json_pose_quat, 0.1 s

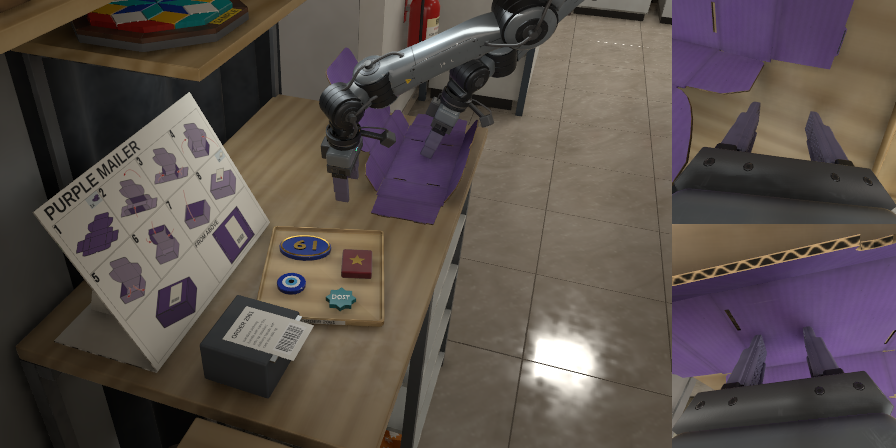R 372 22 19, 33 4 -94, -13 99 0, 50. L 470 295 39, 3 -23 -97, -12 97 -23, 60. Base. Camera 16 1374 771, 33 -74 -58, -91 -41 1
{"right": {"position": [0.372, 0.022, 0.019], "rotation": [0.169, -0.062, 0.984, 0.011], "gripper": 0.050}, "left": {"position": [0.470, 0.295, 0.039], "rotation": [0.006, -0.061, 0.991, -0.116], "gripper": 0.060}, "base": [0.000, 0.000, 0.000]}

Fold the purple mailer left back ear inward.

{"right": {"position": [0.373, 0.020, 0.007], "rotation": [0.172, -0.060, 0.983, 0.012]}, "left": {"position": [0.470, 0.281, 0.031], "rotation": [0.007, -0.059, 0.992, -0.114]}}
